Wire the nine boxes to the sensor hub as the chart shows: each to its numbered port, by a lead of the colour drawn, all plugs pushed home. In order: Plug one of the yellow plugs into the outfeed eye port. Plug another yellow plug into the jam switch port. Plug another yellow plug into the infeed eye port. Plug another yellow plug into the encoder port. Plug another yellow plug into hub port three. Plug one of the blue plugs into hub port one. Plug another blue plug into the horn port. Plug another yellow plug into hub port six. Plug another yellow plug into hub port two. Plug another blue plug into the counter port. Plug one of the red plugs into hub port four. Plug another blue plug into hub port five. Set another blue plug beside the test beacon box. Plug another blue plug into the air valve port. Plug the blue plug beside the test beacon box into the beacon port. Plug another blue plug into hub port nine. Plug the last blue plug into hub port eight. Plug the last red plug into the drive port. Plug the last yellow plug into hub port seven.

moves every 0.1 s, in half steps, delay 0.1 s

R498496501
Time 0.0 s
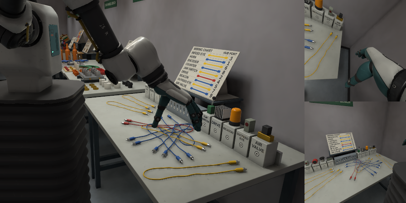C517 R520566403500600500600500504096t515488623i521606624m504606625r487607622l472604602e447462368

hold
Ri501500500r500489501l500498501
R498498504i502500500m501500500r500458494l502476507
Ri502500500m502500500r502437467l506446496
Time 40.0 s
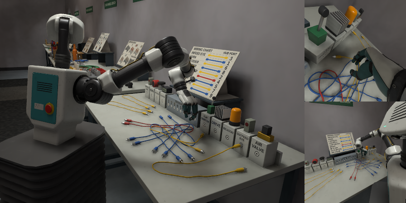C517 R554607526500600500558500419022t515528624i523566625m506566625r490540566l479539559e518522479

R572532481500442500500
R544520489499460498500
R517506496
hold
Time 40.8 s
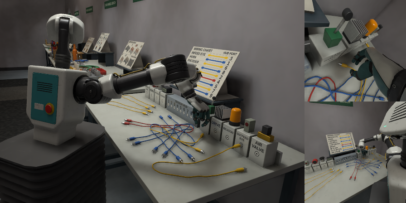C517 R566613523500600500582500442022t515528624i523566625m506566625r490540566l479539559e523536466

B483488514
B475482520
B469478526
B466475529
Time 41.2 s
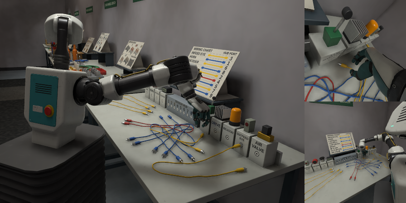C517 R566613522500600500584500445022t515528624i523566625m506566625r490540566l479539559e526537462

B465474530
B467475529
B469477526
B474481522
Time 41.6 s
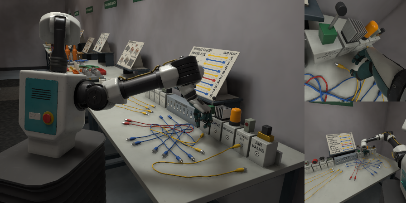C517 R567613518500600500588500453022t515528624i523566625m506566625r490540566l479539559e531536456

B483487515
B492494507
hold
hold
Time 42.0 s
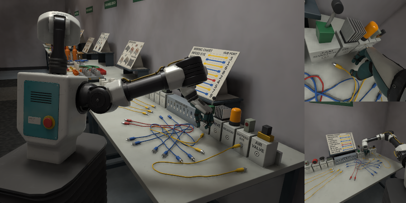C517 R568613516500600500590500457022t515528624i523566625m506566625r490540566l479539559e535536453

hold
hold
hold
hold
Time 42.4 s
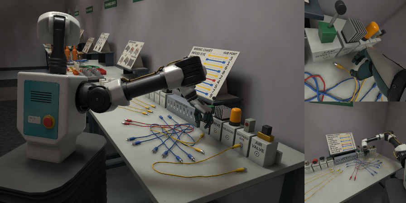C517 R568613516500600500590500457022t515528624i523566625m506566625r490540566l479539559e535536453

hold
R504520512
R510546528500498500500
R514568534
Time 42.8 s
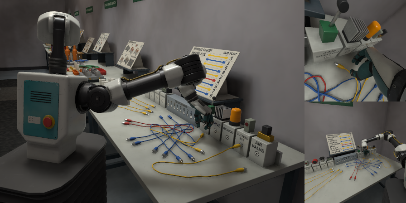C517 R568614517500600500590500457022t515528624i523566625m506566625r490540566l479539559e535535455

R513572532500496500500
R507556520
R502530506
R498510497
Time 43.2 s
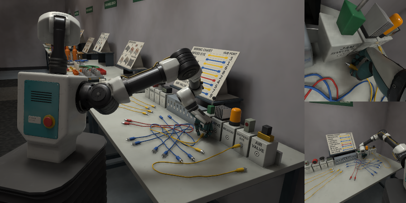C517 R571629524500600499591500459022t515528624i523566625m506566625r490540566l479539559e532532472

hold
hold
hold
Rt500504500i500496500m500495500
hold
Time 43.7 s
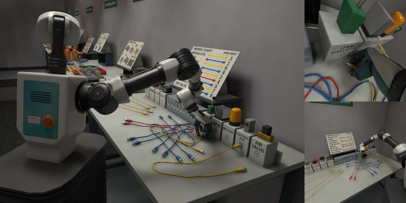C517 R571629524500600500591500459022t515528624i523565625m506565625r490540566l479539559e532533473

Ri500496500m500495500
R499502498500500500500t500505500i500495500m500495500
Rm500495500
Rt500506500i500495500m500495500
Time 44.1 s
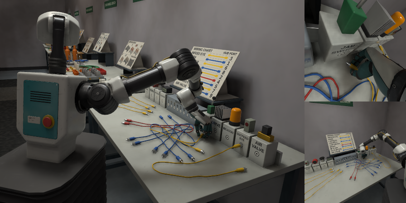C517 R571629524500600500591500459014t514530625i524560625m506558625r490540566l479539559e532533472

Rt501502500i500495500m500499500
Rt501503499i500498500m500499499
Rt502512497i499497499m500496498r500500499l500500499
Rt502520494i499494497m499492496r500500497l501500497
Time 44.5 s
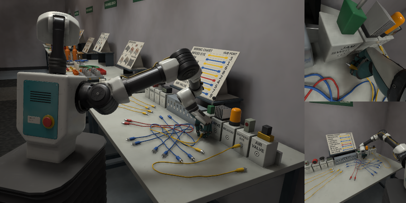C517 R571629524500600500591501459012t514529625i524557626m506557625r490540566l479539559e532533472

R497500495t503525491i498491496m499489495
R497492495r500500497l501501497
R498480497t503523492i498490496r500500497
R498462497l500500498
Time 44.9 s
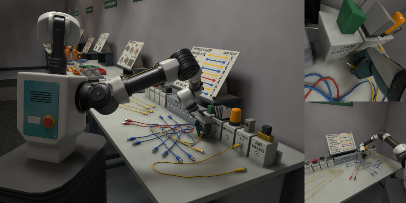C517 R571629524500600500591500459009t515532624i523557625m506556625r490540562l479540556e532533472

R496450498r500500497l500500498
R496446498
R493454500500506500500r500501497l500501498
R487466502500514500500
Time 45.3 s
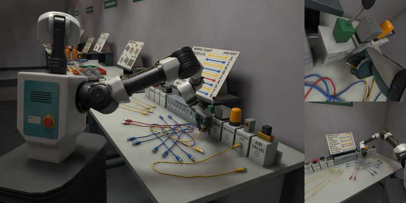C517 R571620524500600500591500459009t515532624i524557625m506556625r490540559l479540554e532531468

R474476508500532500500
R456482514500552500500r500501498l500501498
R445484519500566500500
R442486519500572500500
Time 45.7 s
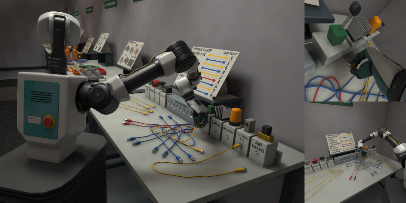C517 R566616525500600500580500440009t515532624i524557625m506556625r490541557l478541552e528526475

R450488516500564500500t502522492r500502499
R465492510500544500500
R481494504501524502500
R490494500501510502500
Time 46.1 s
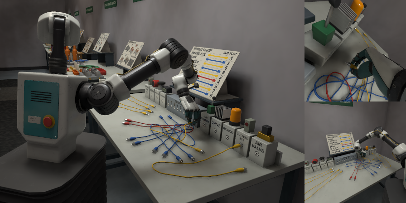C517 R556615529501600500549499413009t514532624i524557625m506556625r490543556l478542551e522524487

hold
hold
hold
hold
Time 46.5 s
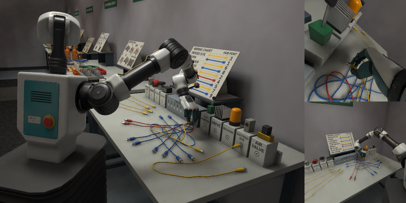C517 R555614529500600500545500411009t514532624i524557625m506556625r490543556l478542551e522524488

hold
hold
R517496507
R539498517500502497500
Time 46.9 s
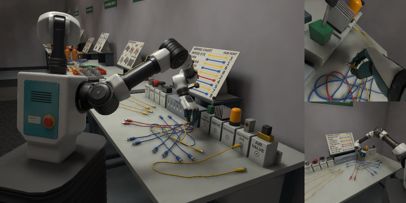C517 R555614529500600500545500411009t514532624i524557625m506556625r490543556l478542551e522524488

R549508522
R545518519
R529522509502500499500
R511520502
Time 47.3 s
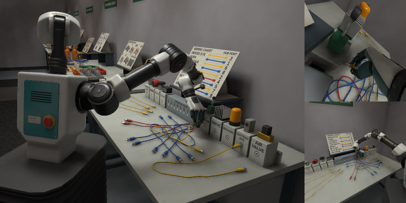C517 R565617533501600500544500410009t514532624i524557625m506556625r490543556l478542551e522529493

R508512501
R515502507
R516496509
R512496506
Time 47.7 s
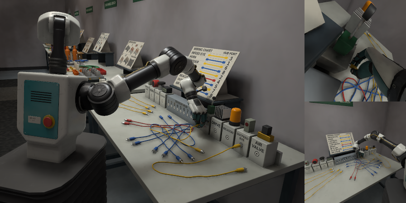C517 R568620535501600501544500410009t514532624i524557625m506556625r490543556l478542551e523532496

R507496503
R507496503500500497500t503520493m499488494
R504496502
hold
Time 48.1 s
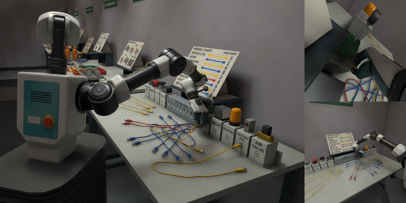C517 R570620535501600500544500410006t513534624i523556625m506556625r490543556l478542551e523534497

hold
hold
hold
hold
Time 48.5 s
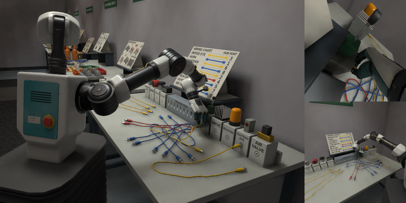C517 R570620535502600500544500410007t513533624i523556625m506556625r490543556l478542551e522534497

hold
hold
Rt505521493
hold
Rt505524491i498489496m499487493
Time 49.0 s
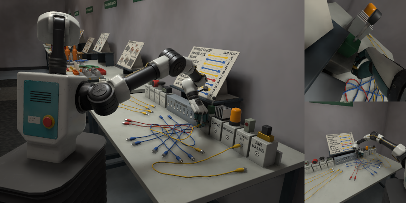C517 R570620535502600500544500410008t513532624i523556625m506556626r490543556l478542551e522534497

R503494500t506527489i498488495m499486492
R506494501m499485492
R508496504
R511496505t506527489
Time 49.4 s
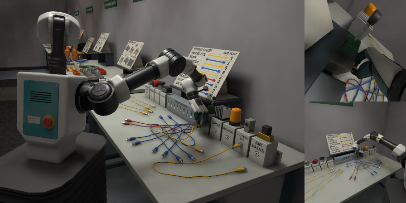C517 R570620535501600500544500410009t513532624i524556625m507556625r490543556l478542551e523534497

R512494506
R513494508
R510496508
R510494508
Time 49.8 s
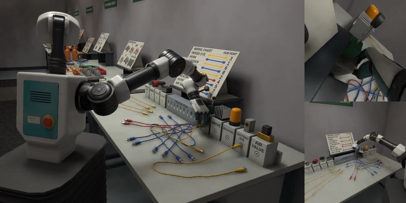C517 R571620536501600500544499410008t513532624i524556625m507556625r490543556l478542551e522536498

hold
Rt508528489
hold
R508494504
R505494504
R501494502t510528489
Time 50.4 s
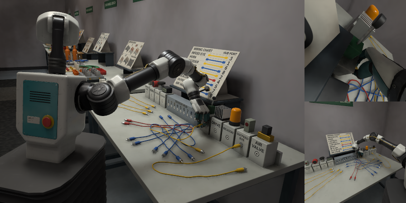C517 R571620536501600500544499410008t512532624i524556625m507556625r490543556l478542551e522536499

R497494500502500496500
R493494497
R494494499503500498500
R496494498
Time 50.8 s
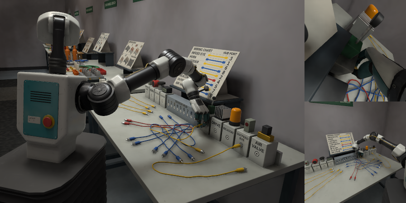C517 R571620536502600500544499410009t514532624i524556625m508556625r490543556l478542551e522535498

hold
hold
hold
hold
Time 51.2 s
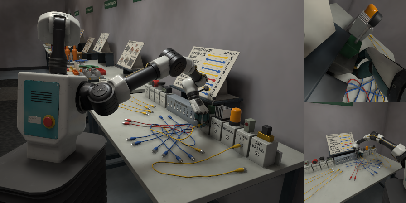C517 R571620536503600502544500410009t515532624i524556625m508556625r490543556l478542551e523534497

hold
hold
hold
hold
